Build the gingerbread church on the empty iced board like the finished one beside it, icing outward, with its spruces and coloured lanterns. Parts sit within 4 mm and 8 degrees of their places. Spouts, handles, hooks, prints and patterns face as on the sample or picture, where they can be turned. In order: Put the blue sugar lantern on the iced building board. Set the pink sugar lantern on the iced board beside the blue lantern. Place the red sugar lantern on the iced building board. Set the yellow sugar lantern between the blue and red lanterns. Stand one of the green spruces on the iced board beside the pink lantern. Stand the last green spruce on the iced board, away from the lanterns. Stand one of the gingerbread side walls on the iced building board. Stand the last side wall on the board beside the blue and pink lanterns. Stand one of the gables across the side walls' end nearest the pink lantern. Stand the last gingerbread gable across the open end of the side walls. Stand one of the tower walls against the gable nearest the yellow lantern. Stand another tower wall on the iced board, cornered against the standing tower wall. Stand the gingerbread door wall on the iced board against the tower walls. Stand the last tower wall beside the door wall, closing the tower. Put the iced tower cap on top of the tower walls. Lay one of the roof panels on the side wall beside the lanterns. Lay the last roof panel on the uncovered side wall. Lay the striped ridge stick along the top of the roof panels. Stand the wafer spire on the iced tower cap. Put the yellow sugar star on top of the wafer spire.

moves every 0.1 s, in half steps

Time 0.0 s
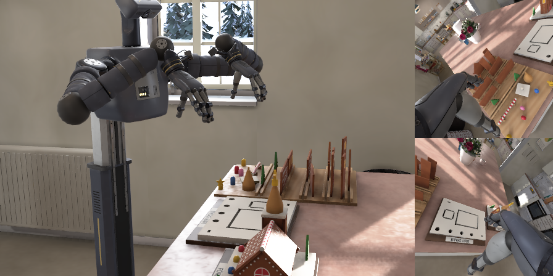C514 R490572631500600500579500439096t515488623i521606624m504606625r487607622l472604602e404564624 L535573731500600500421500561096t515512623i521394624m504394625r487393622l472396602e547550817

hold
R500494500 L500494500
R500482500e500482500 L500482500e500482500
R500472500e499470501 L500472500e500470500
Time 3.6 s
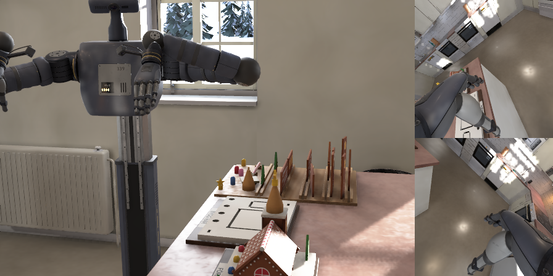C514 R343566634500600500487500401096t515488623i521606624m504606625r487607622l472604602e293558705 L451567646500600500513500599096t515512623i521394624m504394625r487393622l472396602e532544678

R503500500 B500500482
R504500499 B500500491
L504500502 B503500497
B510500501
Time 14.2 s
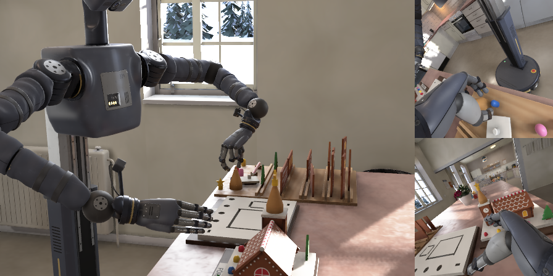C514 R488618551557544569582480446096t515488623i521606624m504606625r487607622l472604602e374563534 L521629698503600501585497552034t515478624i524429625m506428625r490460566l479461560e504553770

L497494500501534499500
L497494500500536497500
L497496500502538496500
L494498500502538496500
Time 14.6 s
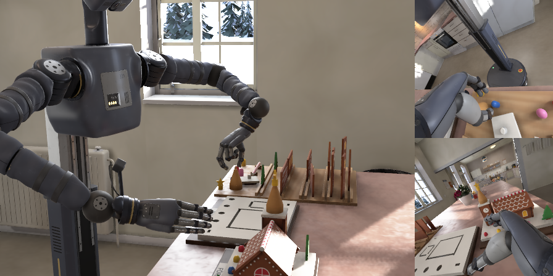C514 R488618551557544569582480446096t515488623i521606624m504606625r487607622l472604602e374563534 L520628698505600501596495526034t515478624i524429625m506428625r490460566l479461560e507555766

L494500500500538497500
L494502500500538497500
L496502501500538497500
L499502501500538497500
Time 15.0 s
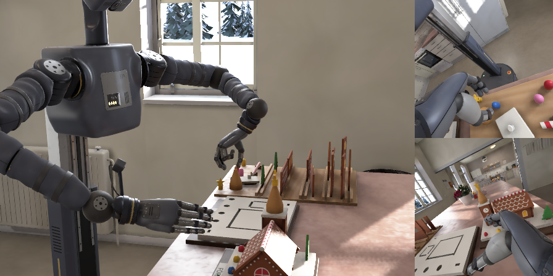C514 R488618551557544569582480446096t515488623i521606624m504606625r487607622l472604602e374563534 L519628698508600499600492497034t515478624i524429625m506428625r490460566l479461560e510557763

L500502500502538496500
L500504500502538496500
L503504500500538497500
L506506500500538497500
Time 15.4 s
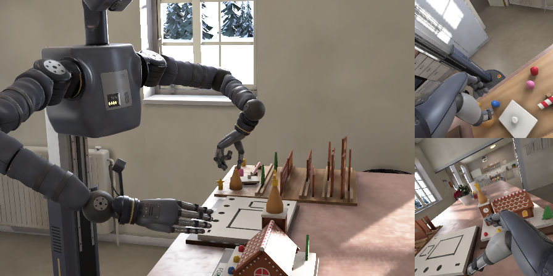C514 R488618551557544569582480446096t515488623i521606624m504606625r487607622l472604602e374563534 L520629698510599497594490468034t515478624i524429625m506428625r490460566l479461560e512559759

L506508500500536497500
L503514500499530499500
L501516499499522499500
L500512500
